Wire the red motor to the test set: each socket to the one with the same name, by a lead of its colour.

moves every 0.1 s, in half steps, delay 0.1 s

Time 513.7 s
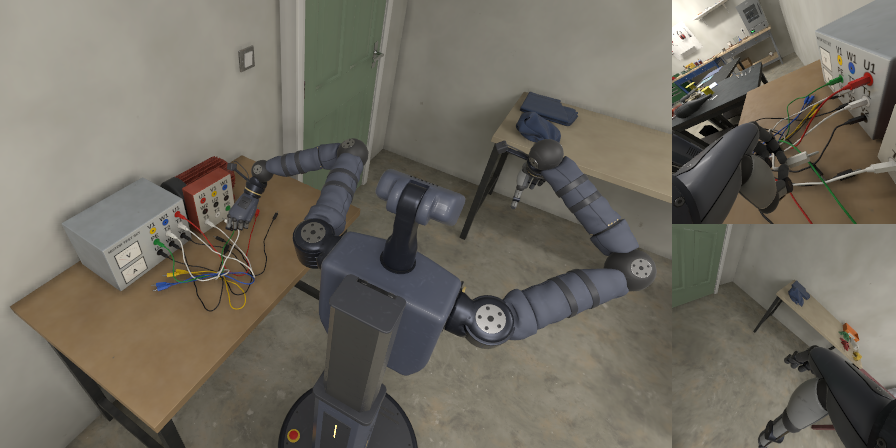C543 R643679480500600500549500587096t515488623i521606624m504606625r487607622l472604602e672664398 L430751507478598505539504592000t516462607i519447608m507454562r490456555l478458550e524676513

L486564556506518499500t503483490i503515490l501500501e483538512
L489556542506512499500t504481488i503517488e485534509
L492544532504508501500t504480487i504518487e484526507
L495530522503506500500t504482489i503516489e485518506
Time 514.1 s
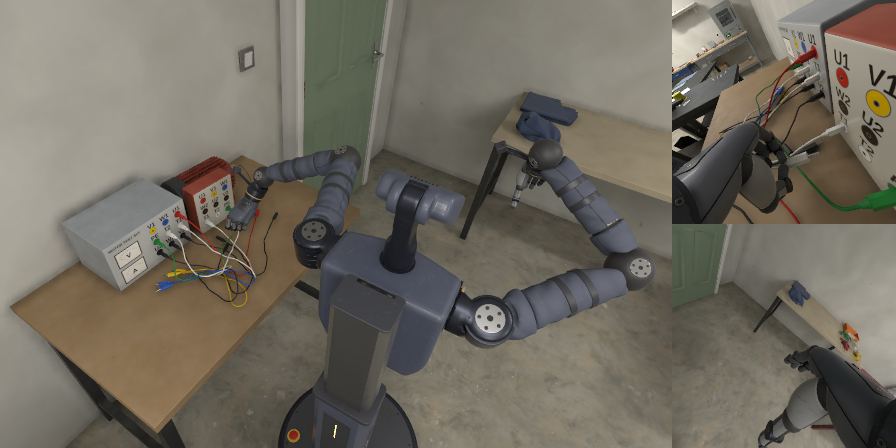C543 R642679480500600500549500587096t515488623i521606624m504606625r487607622l472604602e672664398 L427764520480597511551501586000t516462607i519447608m507454562r490457556l478458551e520684516

L497518513t503487492i502512492m500500499r500499499l500500499
L498508506t503489494i502510494
Lt502492496i501508496m500501501r499500500l500501500
L500500500t502495497i500505497m500501503r500501502l501501502
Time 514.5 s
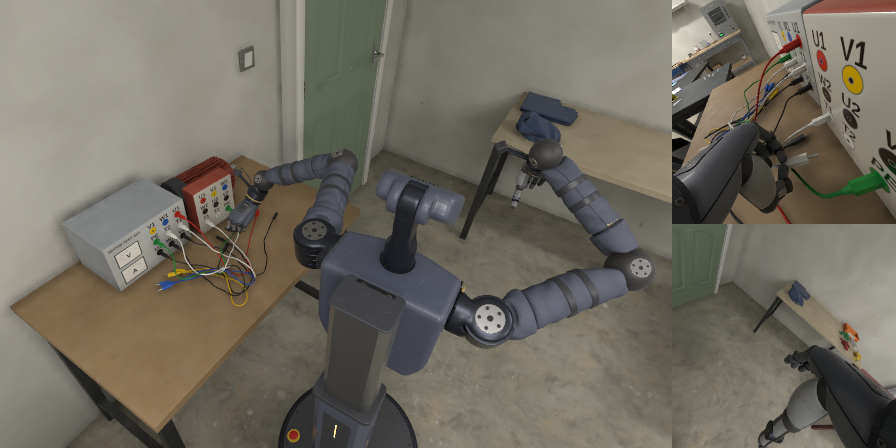C543 R642679480500600500549500587096t515488623i521606624m504606625r487607622l472604602e672664398 L426769523480597512553500585000t516462607i519447608m507454562r490456555l478458550e518687516

Li501505497m500501504r500502504l501501503
hold
L500500500498498499500t502492496i501506497m500500502l501501502
L500500500498496496500i501507496
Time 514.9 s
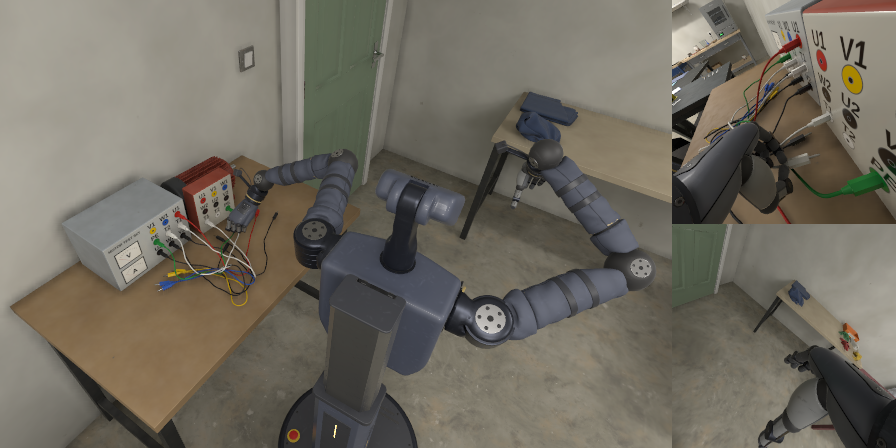C543 R642679480500600500549500587096t515488623i521606624m504606625r487607622l472604602e672664398 L426769523480597512553500585000t516463607i519447608m507456566r490458559l478459553e518687516

L499500502497494495500t503491495
L497500500495494493500t503490495i502508496r500500499e490510502
L497500500495494493500t503490494i502508495m500500499l500499499
L499500502495494493500e490512502
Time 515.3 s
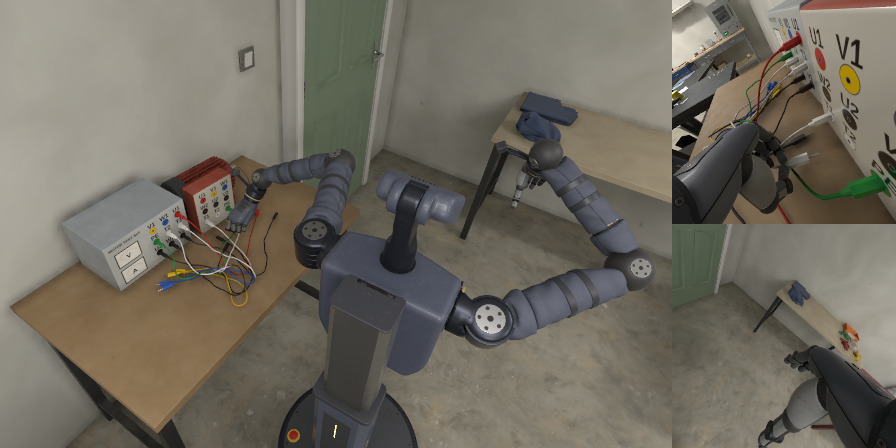C543 R642679480500600500549500587096t515488623i521606624m504606625r487607622l472604602e672665398 L426769523484598509550500587000t516463607i521447608m507456566r490459559l479460554e515688517

L499500502497496495500t502489493i499509494m500500498r500499498l500499499
L500500500498498496500
L500500500t503488493i499510494l500500499
hold
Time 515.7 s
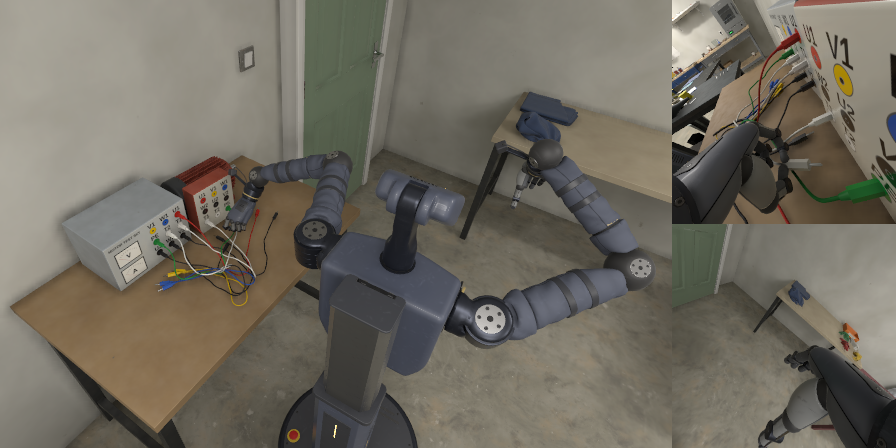C543 R642679480500600500549500587096t515488623i521606624m504606625r487607622l472604602e672664398 L426769523487599506547501588000t515462607i523448608m507456564r490458557l478459553e514689517

Lt503491495i499508496m500500499
Lt503494497i501505497m499500500
L503496500m499500502r500501502l501500502
L507484501
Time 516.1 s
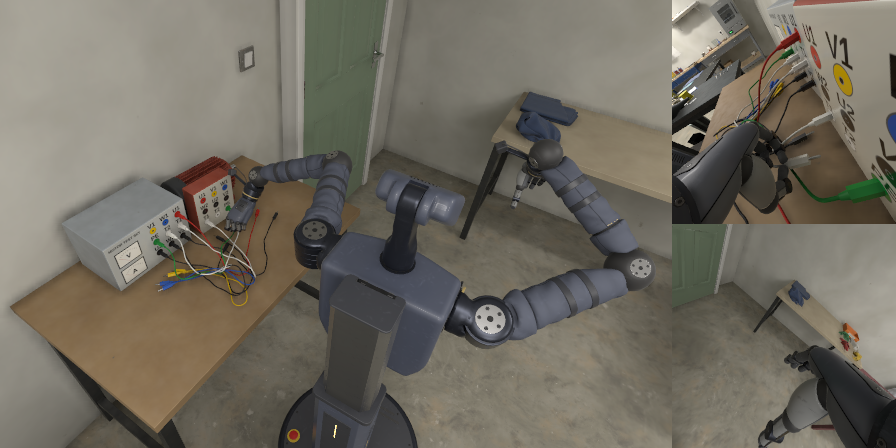C543 R642679480500600500549500587096t515488623i521606624m504606625r487607622l472604602e672664398 L426769523487599506547501588000t515462607i520447608m507456564r490458557l478459552e514689517

L517474501502502501500
L537468499500504503500t503492496i502507496m500500501
L559472496500506503500
L578484496502506501500t503491495i501508495e574478475
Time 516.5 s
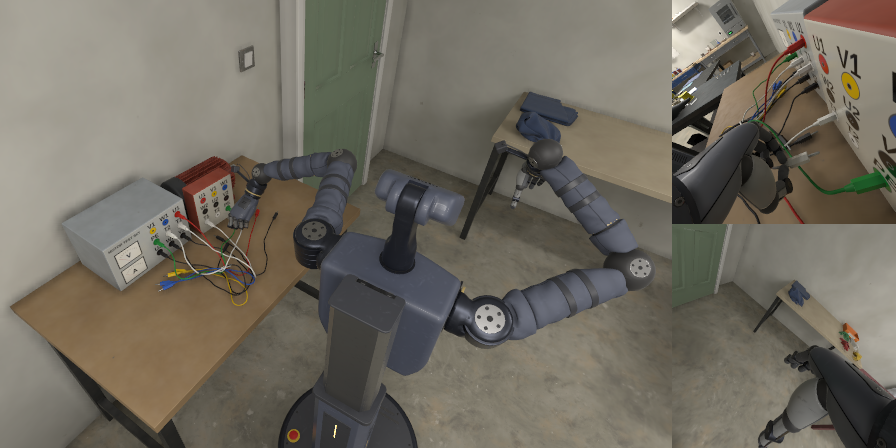C543 R642679480500600500549500587096t515488623i521606624m504606625r487607622l472604602e672664398 L430765523486599507549501587000t516463607i520447608m506456566r490459559l479459554e519686516

L587494498503506503500t503490494i500509495m500500499r500499499l500500499e579482469
L589500497502506504500e577484465
L589500497500506503500t503489494e567464461
L591500496502506501500t503488493i502510494m500500499r500500499l500500499e553446460
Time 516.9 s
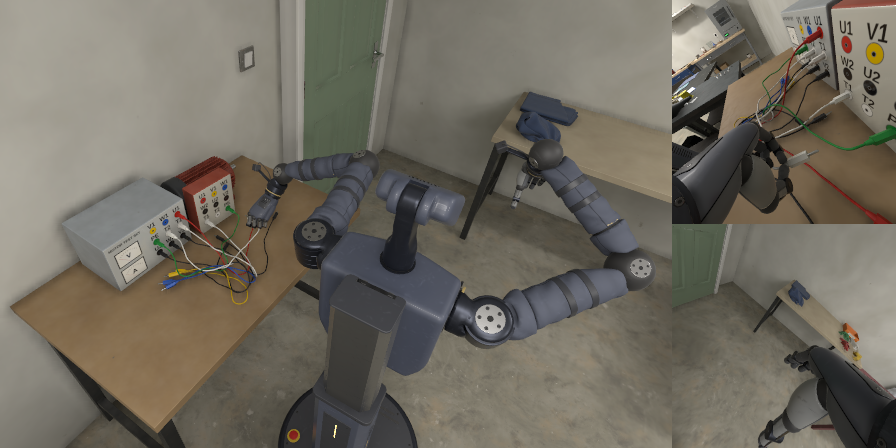C543 R642679480500600500549500587096t515488623i521606624m504606625r487607622l472604602e672664398 L450763523484598509553501585000t516462607i519447608m506456565r490458558l478459553e539680507

L587506498502508501500i502511493e540448463
L577526497502506501500t503487493e527468473
L560544499502504501500t503486492i502512492m500500501e513488487
L533560501500504500500e491504508
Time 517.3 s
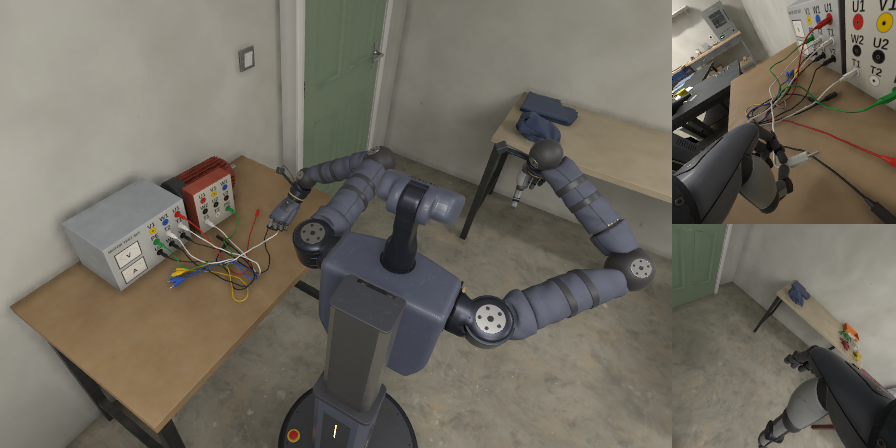C543 R642679480500600500549500587096t515488623i521606624m504606625r487607622l472604602e672664398 L465765522483598511557500582000t516462607i520447608m506456565r490458558l478459552e545673502

L510562500t503488493i502511493m500500499e477510520
L500552500500500500500i502511493m500499498r499499499l500499499e470510522
L499534502t503489493i502510493l500500499e477504515
L500514500t502497497i501500497m500500502r500501502l501500501e489500507
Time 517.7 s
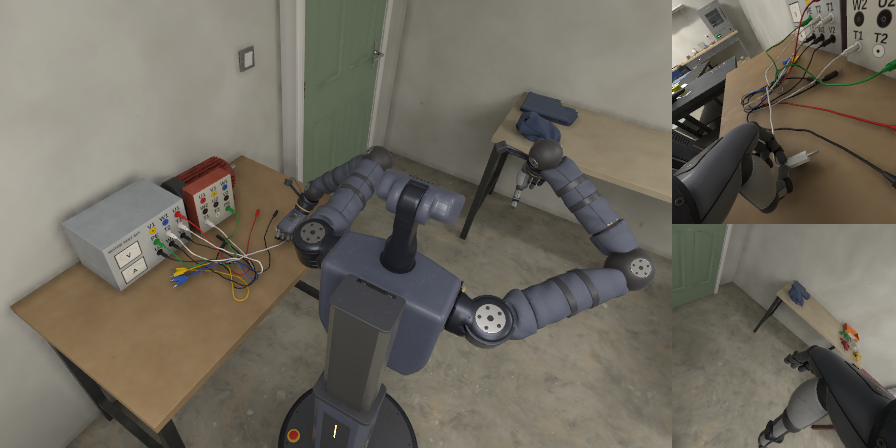C543 R642679480500600500549500587096t515488623i521606624m504606625r487607622l472604602e672664398 L470778522483598512558500581000t516462607i519447608m506455564r490457557l478458552e540675505

Lt500510500i498486500m500500506r501504504l501501504e496498502
Lt499516499i496478500m500502509r500501505l501502507
Lt499517500i496478501m500501508r500500504l500501504
Lt500512500i497485499r500500502l500500503
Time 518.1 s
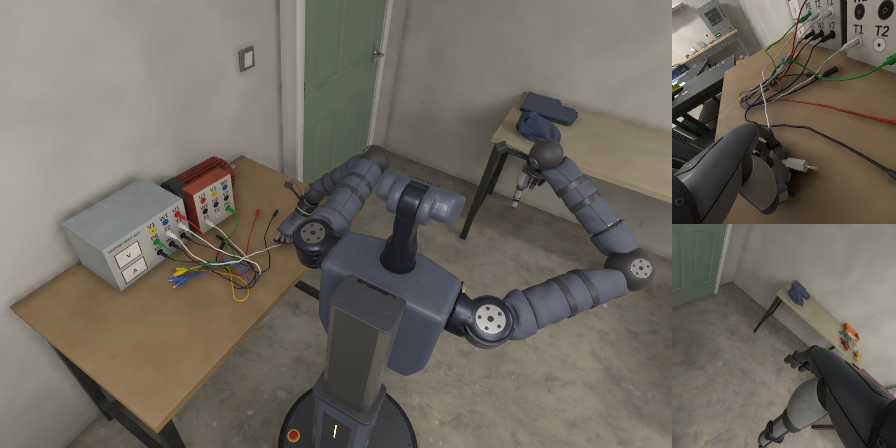C543 R643679480500600500549500587096t515488623i521606624m504606625r487607622l472604602e672664398 L470779522483598512558500581010t516470607i518435608m506456570r490460561l479460556e540675506

Li498491499r500500502l500500502
Lt500502500i499495499r500500502
L500498500i500502500r500500502
L501490498i501505501r500500502
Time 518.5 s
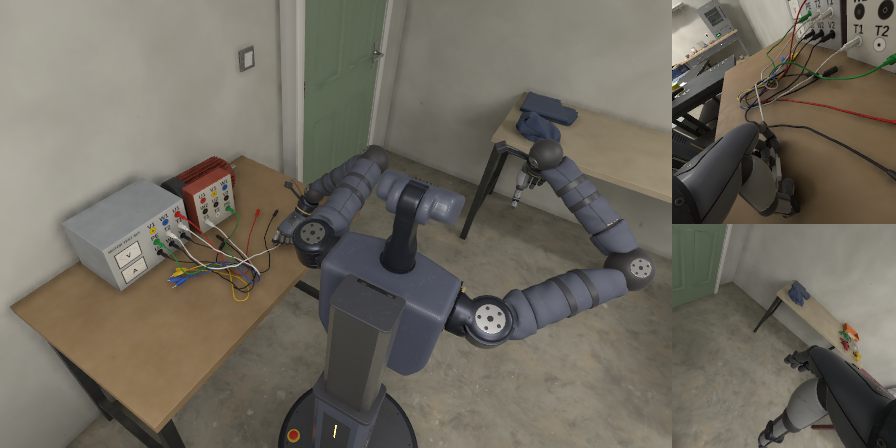C543 R642679480500600500549500587096t515488623i521606624m504606625r487607622l472604602e672664398 L470779522483598512558500581029t516482606i516419607m506456574r490460564l479460559e540675506

L505478497l500501500e498472493
L512468492i500503500e493456489
L516462487e498450483
L520460485e508456478
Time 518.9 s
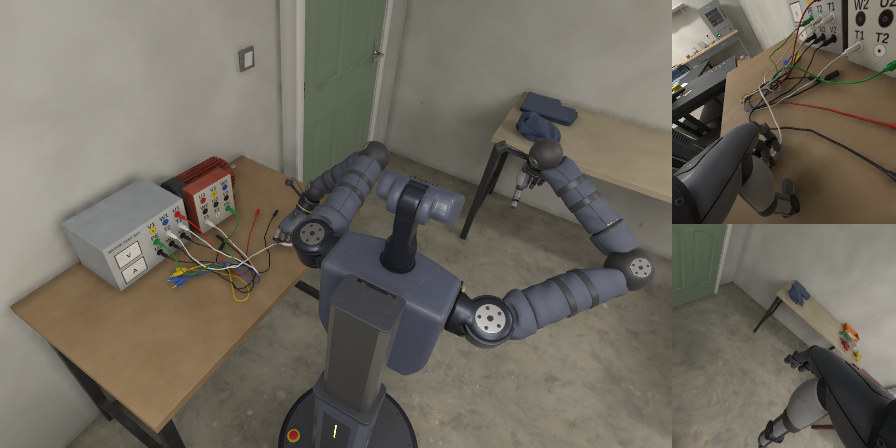C543 R642679480500600500549500587096t515488623i521606624m504606625r487607622l472604602e672664398 L471775521483598512558500581026t516482606i516424608m506456574r490460566l478461559e539670504

L521464486e513466477
L518474487
L512484492
L505492497
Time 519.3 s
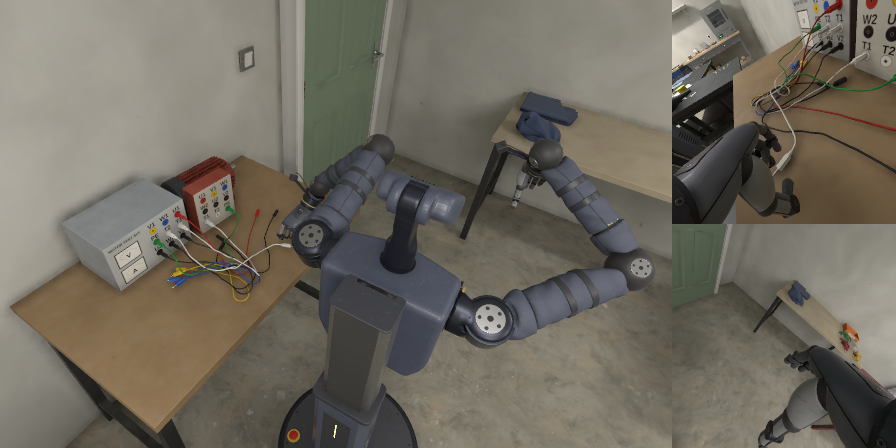C543 R642679480500600500549500587096t515488623i521606624m504606625r487607622l472604602e672664398 L475767518483598512558500581026t516482606i516424607m506456574r490460566l478461559e541662500

L501498498
hold
Lt501495500i501506500
Lt502489500i502512500
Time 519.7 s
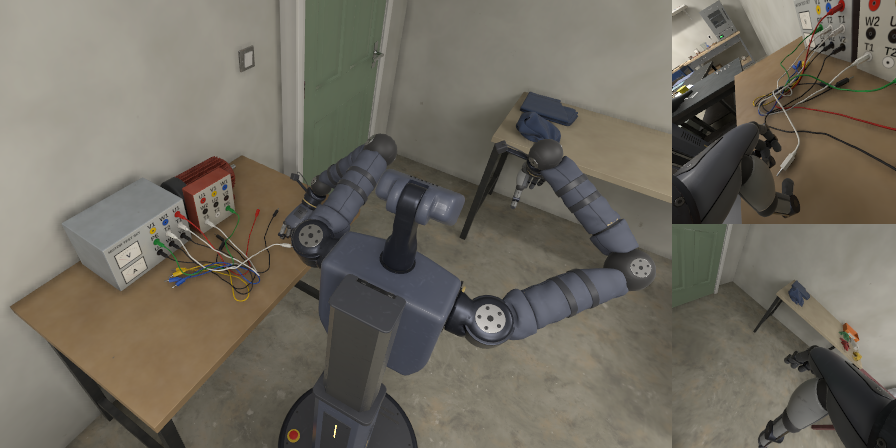C543 R642679480500600500549500587096t515488623i521606624m504606625r487607622l472604602e672664398 L476766518483598512558500581026t516481606i516425607m506456574r490460566l478461559e542661499

Li501512500
Lt501493500i500505500
Li500503500
Lt499502499i500503499
